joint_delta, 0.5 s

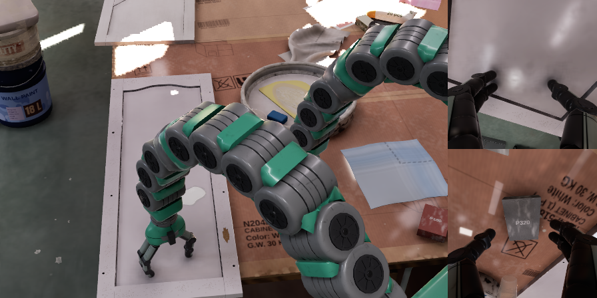R joints -10 9 -6 30 15 9 -81, 544 -115 63, 13 -2 -99, 11 99 -1, 90, tips 0 -54 145, 12 53 147, -12 53 147. L joints 0 14 4 24 -9 14 78, 615 244 27, 0 0 -100, -23 -97 0, 84, tips 0 51 146, 12 -50 147, -12 -50 147. Camera -193 755 1196, 58 -49 -66, -65 -76 -1

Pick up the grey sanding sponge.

R499502505502496494494499t500502500i500500500m500500500 L501500500501500498500501t500500500i500500500m500500500
